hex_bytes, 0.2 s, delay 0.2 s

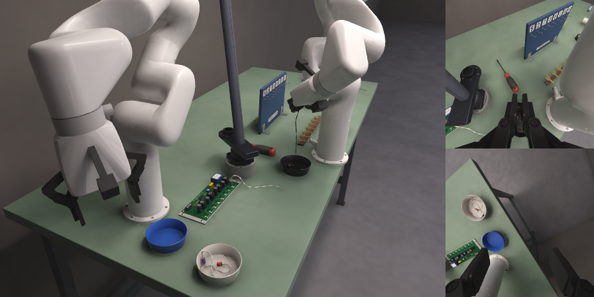R -202 367 486, 13 99 -3, -85 9 -52, 89. L 227 369 989, -30 65 70, 92 0 39, 7. Camera 594, 0 47 89, 100 0 0

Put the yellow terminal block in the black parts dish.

800800800800800800000800800800800800800FEC
